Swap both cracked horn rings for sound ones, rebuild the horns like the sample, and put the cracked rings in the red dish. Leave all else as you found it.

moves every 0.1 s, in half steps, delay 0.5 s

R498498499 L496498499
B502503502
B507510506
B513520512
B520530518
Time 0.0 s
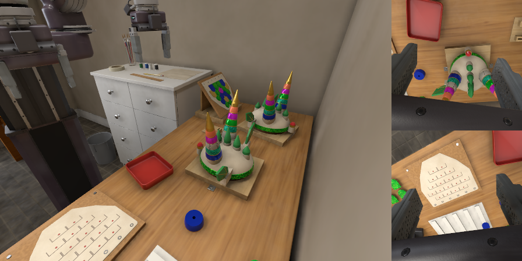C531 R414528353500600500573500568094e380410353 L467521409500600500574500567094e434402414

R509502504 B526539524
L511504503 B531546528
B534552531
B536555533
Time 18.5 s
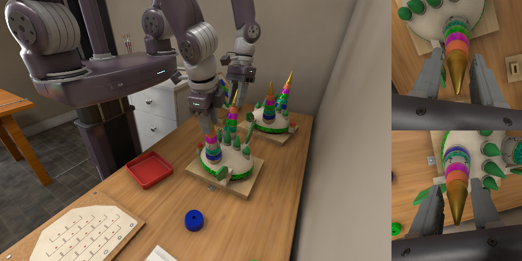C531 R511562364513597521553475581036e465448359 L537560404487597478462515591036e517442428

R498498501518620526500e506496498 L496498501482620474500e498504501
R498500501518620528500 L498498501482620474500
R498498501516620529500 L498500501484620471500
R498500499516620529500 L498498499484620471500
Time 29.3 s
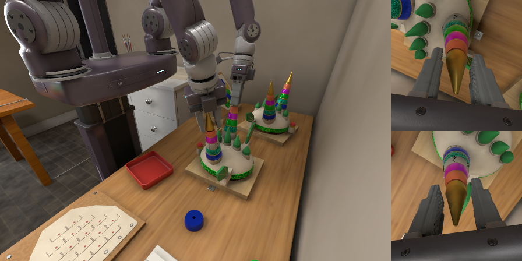C531 R511561364513597522599485508037e468445358 L537560404487597478548526584036e514443429

R498498501513604524464 L498498501485604475464
R498498501504524505500 L496498501496524493500
R498498501492436486500e488510501 L496498501510436514500e521488492
R499500498484390473500 L500498500517390524500
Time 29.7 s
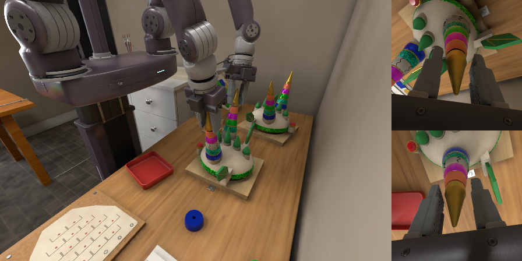C531 R511561364513597522570507429037e470444357 L537560404487597478598517514036e512444430

R499500496484378471500 L500498500518380526500
R499500496484376471500 L500498500516378527500
R499500496482378472500 L500498500518378526500
R499500496482378472500 L500498500518378526500
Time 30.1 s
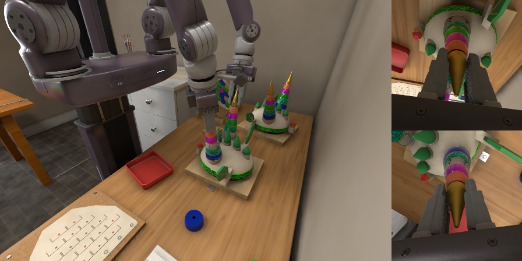C531 R511561364513597522515520403024e472443357 L536560404487597478589502455024e510445431

R499500496483378469500 L500498500518378526500
R499500496483376469500 L500498500518378526500
R501498496482378472500 L500498500518378526500
R501498496481378470500 L500498500518380526500
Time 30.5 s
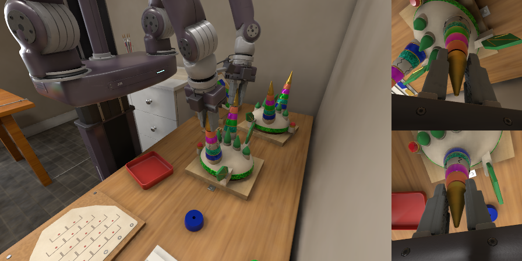C531 R511561364513597522583501445024e469445358 L536560404486597478592521534024e514443429

R501498496481378470500 L500498500518380526500
R501498496481378470500 L500498500518380526500
R501498496483378469500 L500498500518378526500
R501498498483376469500 L500498500518380526500
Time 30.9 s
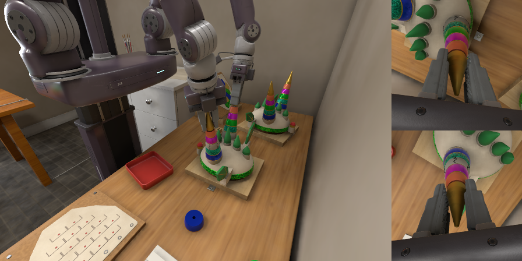C531 R510561364513597522594481529024e466446358 L536560404486597478527525593024e516442429

R501498498483378469500 L500498500518380526500
R501498498483378469500 L501498502518380526500
R501498498484378471500 L500498500518380526500
R501498498484378471500 L500498500518380526500
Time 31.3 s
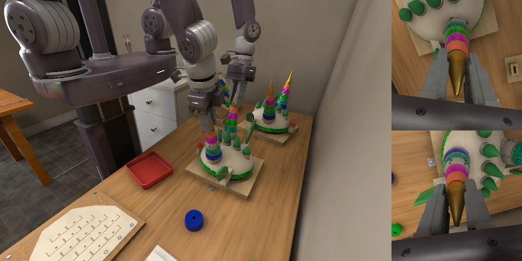C531 R510561364512597522534475591024e463448359 L536560404486597478442511581024e517441428

R499498498484378471500 L500498500518380528500
R499496498484378471500 L498496501518380528500
R499494498483378469500 L499496502518380526500
R498494499483380469500 L499494502517378524500
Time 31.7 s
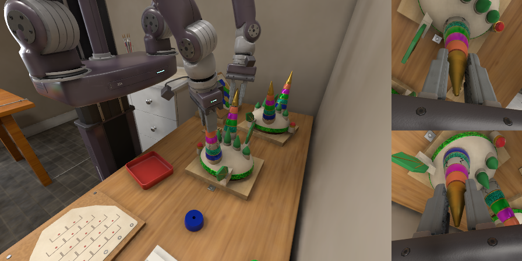C531 R510561364513597522448488585024e461450359 L536559404487597478401488508024e519440428

R498494499484388471500 L498494501515386525500
R498498499489428482500 L498496501511428516500
hold
hold
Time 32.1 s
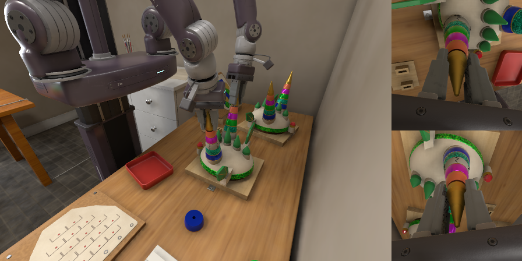C531 R511561364512597522401509514024e458452360 L537559404486597479434475429024e520440427

R498498501500500500500 L498498499500500500500
hold
hold
hold
